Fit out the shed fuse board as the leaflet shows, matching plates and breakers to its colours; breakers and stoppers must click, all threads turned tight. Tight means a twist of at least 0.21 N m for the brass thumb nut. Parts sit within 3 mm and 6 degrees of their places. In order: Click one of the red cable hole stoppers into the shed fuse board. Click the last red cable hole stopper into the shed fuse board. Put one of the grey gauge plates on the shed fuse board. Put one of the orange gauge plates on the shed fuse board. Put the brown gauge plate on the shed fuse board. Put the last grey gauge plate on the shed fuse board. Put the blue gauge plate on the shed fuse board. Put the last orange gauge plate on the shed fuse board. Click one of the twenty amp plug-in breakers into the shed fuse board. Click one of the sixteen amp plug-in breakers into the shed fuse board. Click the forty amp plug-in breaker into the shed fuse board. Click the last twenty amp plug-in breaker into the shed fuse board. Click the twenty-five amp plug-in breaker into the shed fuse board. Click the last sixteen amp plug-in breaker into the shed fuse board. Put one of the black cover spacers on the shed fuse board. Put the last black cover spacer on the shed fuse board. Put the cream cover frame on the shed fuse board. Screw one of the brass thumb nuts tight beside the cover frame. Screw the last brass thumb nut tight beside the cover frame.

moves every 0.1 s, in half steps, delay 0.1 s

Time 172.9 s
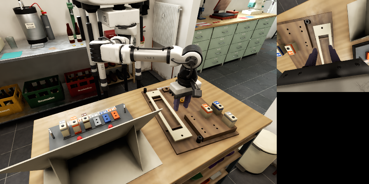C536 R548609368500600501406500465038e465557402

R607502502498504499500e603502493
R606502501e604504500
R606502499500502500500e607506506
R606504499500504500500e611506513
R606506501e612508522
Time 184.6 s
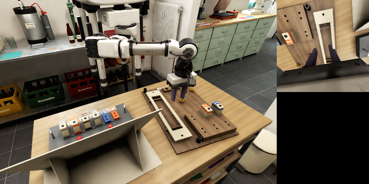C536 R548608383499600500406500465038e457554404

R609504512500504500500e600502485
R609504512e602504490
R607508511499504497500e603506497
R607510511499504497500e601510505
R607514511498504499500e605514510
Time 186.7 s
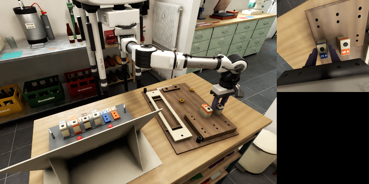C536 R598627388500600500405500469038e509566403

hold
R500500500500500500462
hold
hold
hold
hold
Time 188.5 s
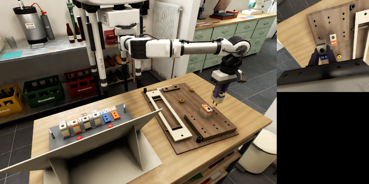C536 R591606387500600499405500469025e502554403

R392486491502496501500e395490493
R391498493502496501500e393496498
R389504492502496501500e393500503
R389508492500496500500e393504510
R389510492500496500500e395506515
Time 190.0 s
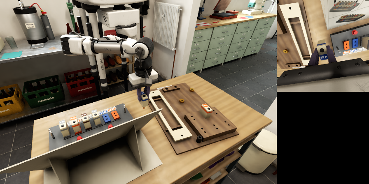C536 R502606381500600500409500459025e423557423

R391510493499496502500e442516560
R392512491501496503500e448516561
R392516491e455518560
R396522491500498500500e459520557
R421528495500498500500
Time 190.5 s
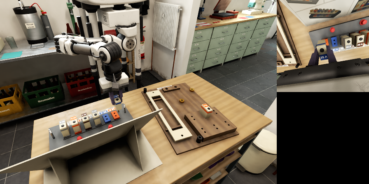C536 R473609379500600501411500455025e407562439

R452532497500498500500
R479524498499498502500
R494508499
hold
hold
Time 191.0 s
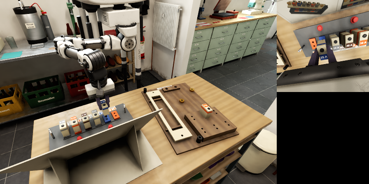C536 R461615378500600501411500454025e402566446

R500508500
R500518500
R500520500
R500516500
R500524500
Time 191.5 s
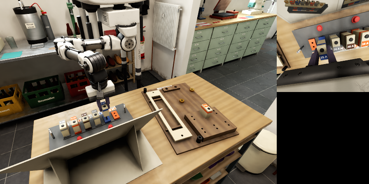C536 R461619378500600501411500454025e402568446

R500532500
R500530500
R500524500e498508504
R500520500e499504502
R500520500
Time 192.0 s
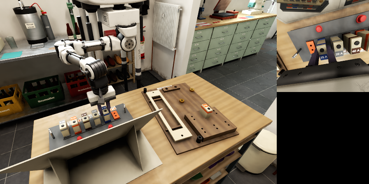C536 R461625378500600500411500454025e402571446

R500528500
R500534500
R500534500
R500532500
R500520500
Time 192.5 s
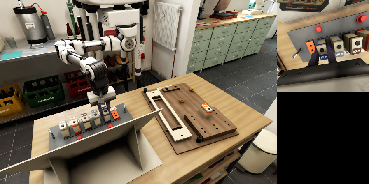C536 R461625378499600500411500454025e402572446

R500506500
R500498500
R500494500
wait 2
R500496500501500498510
R500500500501500498508
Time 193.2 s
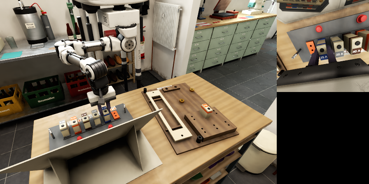C536 R461625378500600500411500454025e402572447

hold
hold
hold
R500500500500500500500
hold
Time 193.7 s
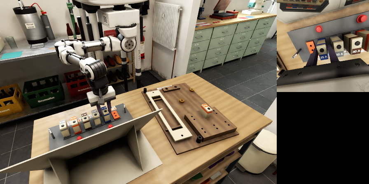C536 R461625378500600500411500454033e402572446

hold
hold
R500478500e500482500
R502454501e503470499
R511434501e507462495
R526426502e513464484
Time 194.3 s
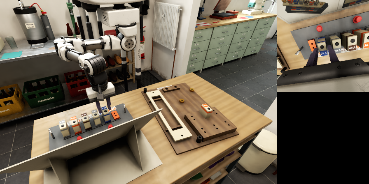C536 R461619378500600500411500454033e402568446

R555430502500502500500e524460467
R584450503500504500505e537466451
R602472503502506501500e546474443
R609484503e550480438
R608496504500504500500e553486437
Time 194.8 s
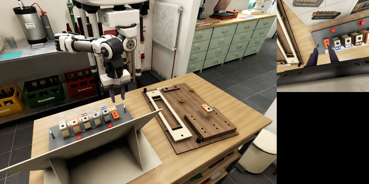C536 R481605379499600500410500457033e410559437

R608502504501504498500e559488438
R608504504501506498500e564490441
R610504505e569490441
R610502505498504499500e574490444
R608502504498506499500e580492447
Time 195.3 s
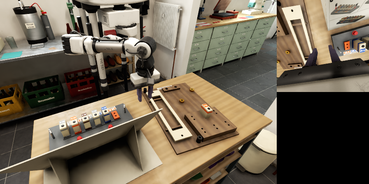C536 R510605380500600501408500460038e427556420

R608504504e584494451
R608504504500504500500e588494456
R608504504500504500500e593496460
R608502504500504500500e594496466
R608502504501504498500e596498471
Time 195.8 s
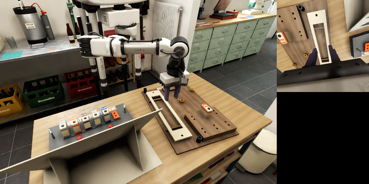C536 R543606381499600501406499465038e456553405

R608502504499506497500e597500478
R608506504498506499500e600504485
R608510504498504499500e603506488
R605520505500504500500e600512494
R597532505500504500500e593518499
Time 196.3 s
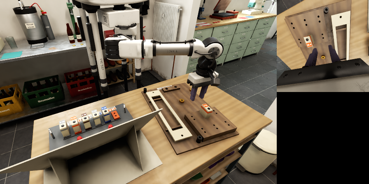C536 R569608382500600500405500469038e478554401

R571542503
R540542501499502497500
R514528498
hold
R500500500
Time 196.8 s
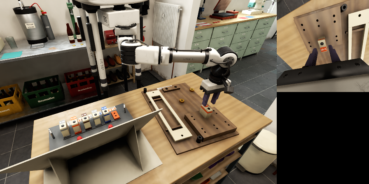C536 R582616383500600500404500471038e494559401

hold
R500502500
R500516500500498500500
R500530500
R500538500500498500500
R500536500e501512498
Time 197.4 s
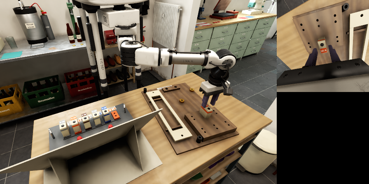C536 R582619383500600500405500470038e493561400

R500534500
R500526500
R499516502
hold
hold
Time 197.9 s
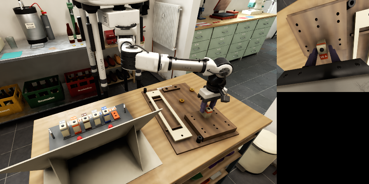C536 R582627383500600500405500469038e493565400

R500500500500500500462
hold
hold
hold
hold
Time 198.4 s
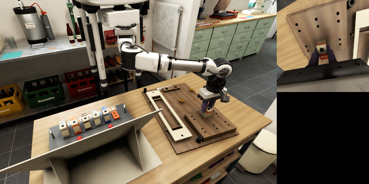C536 R582627383500600500405500470025e493565400

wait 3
R500484500
R500468500
R500456500
R496452500
R473446500e476466503
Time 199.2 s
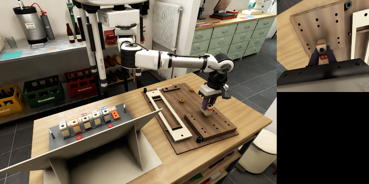C536 R582622383500600500405500470025e493562400

R446442499500498500500e450462501
R421450500500496500500e423470501
R403468499500496500500e408480504
R394482499502496501500e401488509
R394488501502494501500e400494514
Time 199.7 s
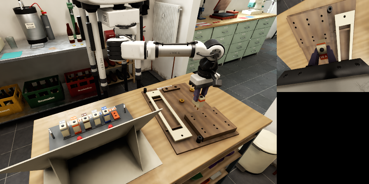C536 R566609383501600500405501467025e477555401

R394490501501494503500e402496519
R392494500501496503500e401498525
R392494500502496501500e403500531
R392494500500496500500e404502538
R392494500500496500500e408504542
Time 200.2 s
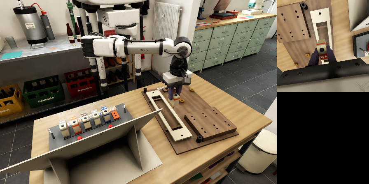C536 R537607383500600500407500463025e450554407

R394494501502494501500e412504547
R394494501e417506551
R392496500499496502500e419508555
R394494501499496502500e424508560
R394496501502494501500e429510562
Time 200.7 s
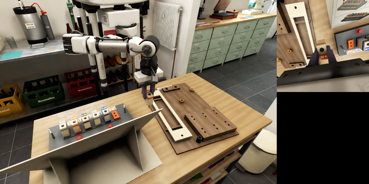C536 R508605383500600500409500459025e426555420

R392500500e435514563
R394506499500496500500e439516565
R399522499499496502500e447524563
R410536500499496502500e454530557
R439546500e469530538
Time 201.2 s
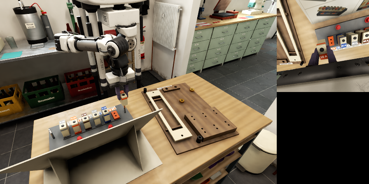C536 R480607384500600500411500455025e409560438

R469544499e484522519
R488530501
hold
hold
hold
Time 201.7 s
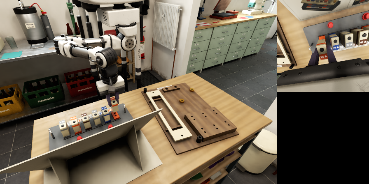C536 R471615384500600500411500454025e404565444

hold
R500508500
R500518500
R500520500
R500516500
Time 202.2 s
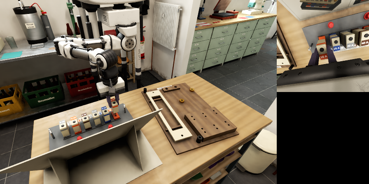C536 R471618384500600500411500454025e404566444

R500524500
R500532500
R500530500
R499524502
R499520502
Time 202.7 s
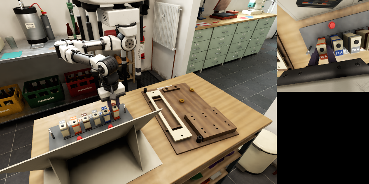C536 R471625384500600500411500454025e404570444

R500520500
R500528500e500506500
R500534500
R500534500
R500532500
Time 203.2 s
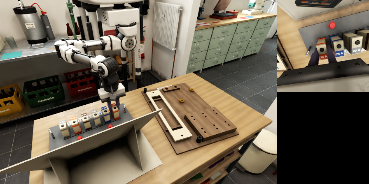C536 R471625384500600500411500454025e404570443

R500520500
R500506500
R500498500
R500494500
hold
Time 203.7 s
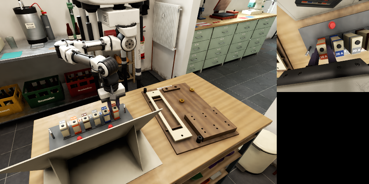C536 R471625384500600500411500454025e403571444

hold
R500496500501498498510
R500500500501498498508
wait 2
R500500500502500501500
hold
R500502500500500500500
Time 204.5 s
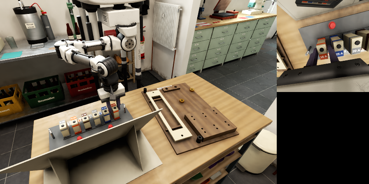C536 R471625384500600501411500454033e403571444

hold
hold
hold
R502480501
R499460502
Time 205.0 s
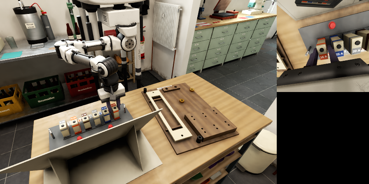C536 R471624384500600501411500454033e404570444

R499442502e504466502
R500432500e504460500
R500438500e504468500
R500456500e504476500
R500480500
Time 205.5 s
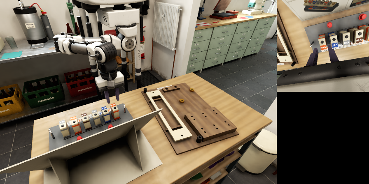C536 R471610384500600500411500454033e404563444

R501492498
hold
hold
B500499500
B500496497
B500489491
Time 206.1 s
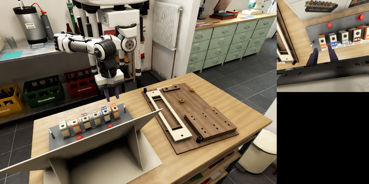C536 R471608384500600501411500454033e405561444

B500481485
B500473480
B500467476
B501464472
B501462471
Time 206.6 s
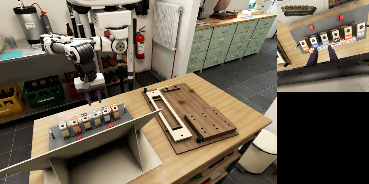C536 R448608376500600501408500460033e389561441

B500462471
B500464472
B500467474
B500472478
R502500501 B500479484
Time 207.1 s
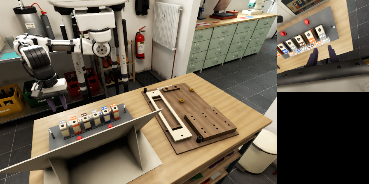C536 R414608368500600501405500470033e362562438

B500486489
hold
hold
hold
hold
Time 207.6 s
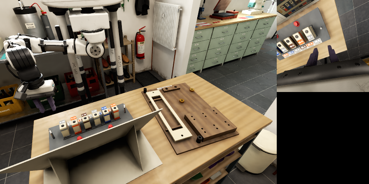C536 R406608366500600501404500473033e353562438

hold
R521504512
R551506527500498500500
R574510540500496500500e506496485
R588512550500494500500e510492478
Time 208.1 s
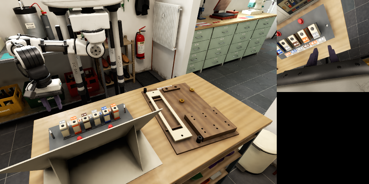C536 R413609370500600500404500472033e353562437

R595514554500494500500e513492468
R597514555e518492459
R594514556501496498500e523492455
R594514556501494498500e529492448
R594514558501494498500e536488440
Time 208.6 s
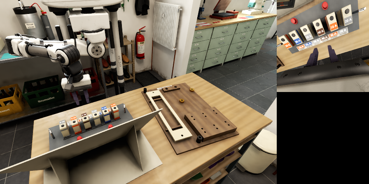C536 R438613385500600500405500467033e357559428

R593514560e544484434
R591514561500496500500e553484430
R590514563502494501500e563484424
R590512563501494498500e574482423
R590512565501494498500e584480424
